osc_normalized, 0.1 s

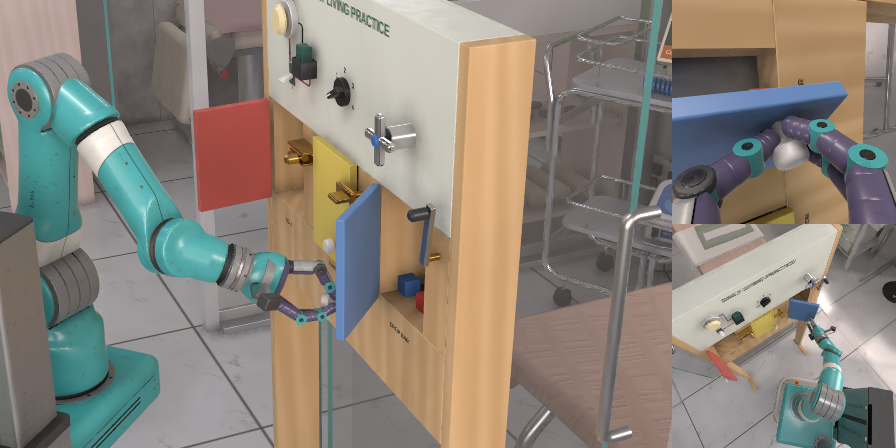R 109 -408 1043, 45 -79 -42, -29 32 -90, 5, tips 0 -9 120, 10 5 120, -10 15 124. Camera -1134 -883 1766, 85 32 -42, 35 -94 0

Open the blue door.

[0.038, 0.085, 0.000, 0.037, 0.059, -0.001, 1.00, 0.000, 0.009, -0.001, 0.000, -0.012, -0.001, 0.000, -0.006, -0.001]
